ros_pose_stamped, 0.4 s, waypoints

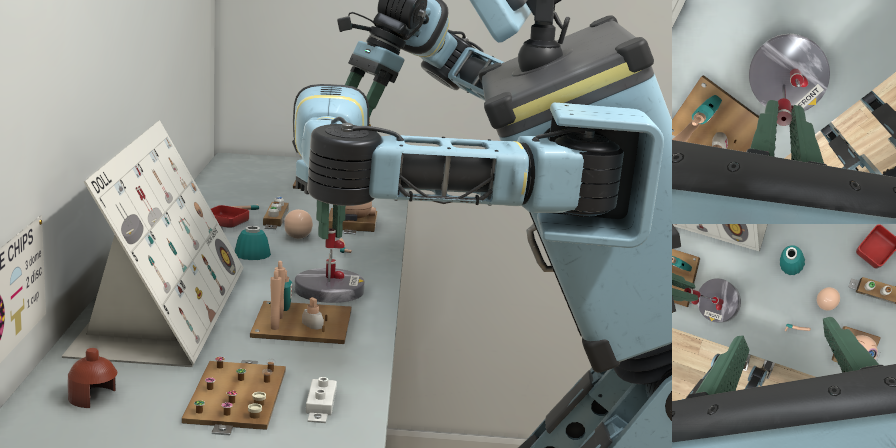R 421 -225 273, 37 21 -90, 50 -86 1, 80. L 434 9 111, -1 -1 -100, -86 -51 1, 15. Base. Camera 275 1758 657, 8 -95 -29, -99 -10 4
right_pose: {position: {x: 0.4211, y: -0.2247, z: 0.2726}, orientation: {x: -0.942, y: -0.255, z: -0.213, w: 0.053}}
right_gripper: {position: 0.0800}
left_pose: {position: {x: 0.4339, y: 0.0092, z: 0.1113}, orientation: {x: 0.868, y: -0.496, z: -0.001, w: 0.005}}
left_gripper: {position: 0.0146}
base: {forward: 0.0000, left: 0.0000, turn_left: 0.000}

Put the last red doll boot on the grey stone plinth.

right_pose: {position: {x: 0.4211, y: -0.2246, z: 0.2726}, orientation: {x: -0.942, y: -0.255, z: -0.213, w: 0.053}}
left_pose: {position: {x: 0.4340, y: 0.0077, z: 0.1024}, orientation: {x: 0.862, y: -0.508, z: 0.000, w: 0.001}}
left_gripper: {position: 0.0003}
base: {forward: -0.0001, left: 0.0000, turn_left: 0.000}
